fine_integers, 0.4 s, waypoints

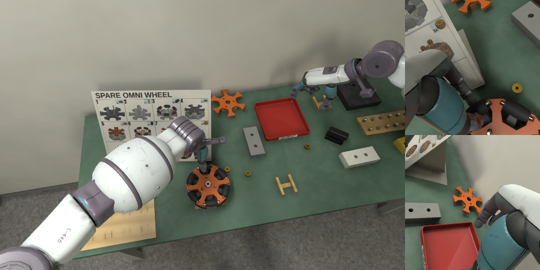R 780 -383 992, 1 0 -100, 77 64 1, 56, tips 22 6 153, 21 110 154, 9 54 92. L 739 41 875, -40 2 -91, -88 27 39, 6, tips 23 -41 153, 23 -78 155, 9 -56 79. Base. Camera 396 148 1687, 48 -16 -86, -36 -93 -3
77975,-38298,99188,13329,28365,141,5603,2170,578,15321,2117,11012,15446,863,5431,9243,73865,4126,87534,16902,-22324,-3824,555,2256,-4103,15307,2337,-7822,15455,904,-5573,7875,0,0,0

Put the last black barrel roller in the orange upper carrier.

77936,-38269,99191,13327,28364,138,5570,2185,548,15321,2117,11078,15443,865,5431,9253,73921,4300,87033,16919,-22310,-3813,0,2260,-5204,15006,2536,-6724,15155,905,-5576,7868,-3,-5,2
